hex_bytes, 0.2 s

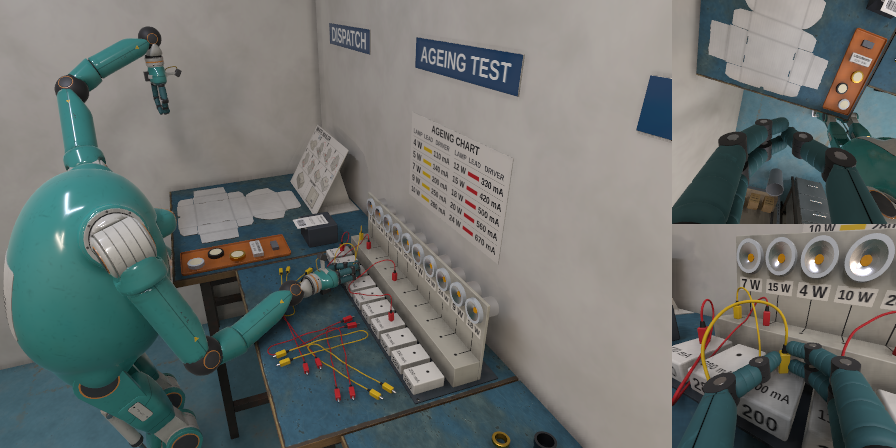R 27 769 1230, 76 4 64, 64 -17 -75, 5, tips 0 -11 144, 12 11 146, -12 11 147. L -616 357 1641, 0 100 0, 54 0 -84, 0, tips 0 6 145, 12 -3 146, -12 -3 146. Base. Camera 824, -2 45 89, 100 3 0

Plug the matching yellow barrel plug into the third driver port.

80C80B7FA800800800DED80074A82E80089B8208008A8820800800800800800800FEF800800800800800800800800800800800800
